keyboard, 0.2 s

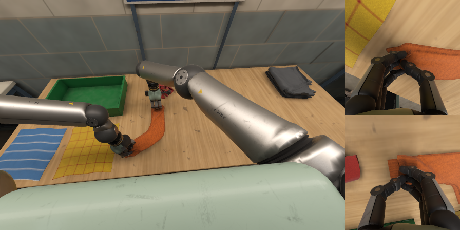R -102 623 472, 2 99 -12, 11 -12 -99, 0, tips 0 -1 141, 23 3 144, 0 11 147, -23 3 144. L -235 625 184, 3 100 3, 75 -4 66, 0, tips 0 4 143, 23 0 144, 0 -12 148, -23 0 143. Base. Head -5 57. Camera 650, 0 84 54, 100 0 0

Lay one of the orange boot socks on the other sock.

R> f3 thumb 0 -1 1 index 0 2 1 middle 0 1 1 ring 0 2 1 L> f2
